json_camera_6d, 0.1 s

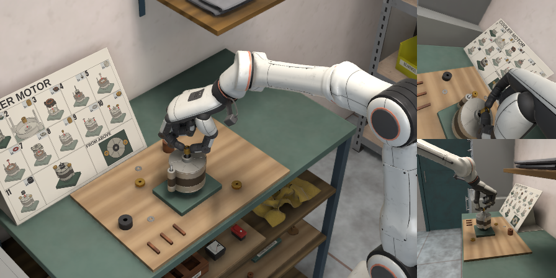R -52 28 1718, -3 74 67, -97 -18 15, 2, tips 24 50 154, 26 82 156, 9 64 89, -15 61 79, -32 59 72. Camera 1325, 2 -74 -67
{"arm": {"position": [-0.052, 0.028, 1.718], "rotation": [-0.238, 0.649, -0.722, -0.971, -0.184, 0.154], "gripper": 0.002, "thumb": [0.024, 0.050, 0.154], "index": [0.026, 0.082, 0.156], "middle": [0.009, 0.064, 0.089], "ring": [-0.015, 0.061, 0.079], "little": [-0.032, 0.059, 0.072]}}

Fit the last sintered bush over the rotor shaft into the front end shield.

{"arm": {"position": [-0.052, 0.034, 1.723], "rotation": [-0.238, 0.649, -0.722, -0.971, -0.186, 0.153], "gripper": 0.000, "thumb": [0.025, 0.054, 0.153], "index": [0.027, 0.078, 0.154], "middle": [0.009, 0.064, 0.090], "ring": [-0.015, 0.062, 0.079], "little": [-0.031, 0.059, 0.073]}}
